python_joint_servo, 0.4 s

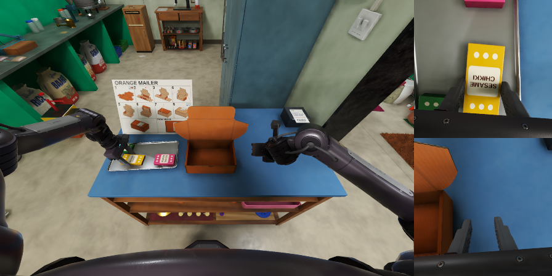R joints 33 57 -42 121 -68 -52 123, 510 -227 950, 60 -3 -80, -3 -100 2, 35. L joints 85 47 -123 56 -53 32 13, 544 390 821, -2 -27 -96, -100 7 0, 55. Torso joints 770. Base. Head 0 50. Camera 133 1 1476, 64 0 -77, 0 -100 0
right.servo_j([0.575, 0.995, -0.726, 2.104, -1.192, -0.915, 2.145])
right.gripper.move(0.035)
left.servo_j([1.486, 0.813, -2.149, 0.985, -0.917, 0.555, 0.230])
left.gripper.move(0.055)
torso.move(0.770)
base.move(0.000, 0.000, 0.000)
head.move(-0.002, 0.872)

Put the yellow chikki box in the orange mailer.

right.servo_j([0.575, 0.996, -0.725, 2.107, -1.192, -0.916, 2.147])
left.servo_j([1.618, 0.896, -2.125, 1.118, -1.032, 0.514, 0.242])
left.gripper.move(0.052)
